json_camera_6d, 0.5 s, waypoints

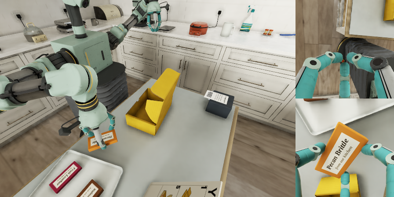R -170 137 494, 5 78 62, -36 -56 74, 69, tips 0 -46 147, 35 21 147, -35 21 147. L 48 -459 887, 9 90 44, 6 43 -90, 10, tips 0 13 146, 11 -7 146, -11 -7 146. Base. Camera 555, -1 -76 -64
{"right": {"position": [-0.170, 0.137, 0.494], "rotation": [-0.930, 0.261, -0.257, -0.363, -0.564, 0.742], "gripper": 0.069, "thumb": [0.000, -0.046, 0.147], "index": [0.035, 0.021, 0.147], "middle": [-0.035, 0.021, 0.147]}, "left": {"position": [0.048, -0.459, 0.887], "rotation": [0.995, -0.101, 0.013, 0.056, 0.432, -0.900], "gripper": 0.010, "thumb": [0.000, 0.013, 0.146], "index": [0.011, -0.007, 0.146], "middle": [-0.011, -0.007, 0.146]}, "base": [0.000, 0.000, 0.000]}

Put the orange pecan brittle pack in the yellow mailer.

{"right": {"position": [-0.059, 0.023, 0.635], "rotation": [-0.986, -0.024, 0.166, 0.145, -0.616, 0.774], "gripper": 0.053, "thumb": [0.000, -0.037, 0.146], "index": [0.034, 0.016, 0.146], "middle": [-0.034, 0.015, 0.146]}, "left": {"position": [0.048, -0.460, 0.888], "rotation": [0.995, -0.101, 0.013, 0.056, 0.431, -0.901], "gripper": 0.010, "thumb": [0.000, 0.012, 0.146], "index": [0.011, -0.007, 0.146], "middle": [-0.011, -0.006, 0.146]}, "base": [0.000, 0.000, 0.000]}
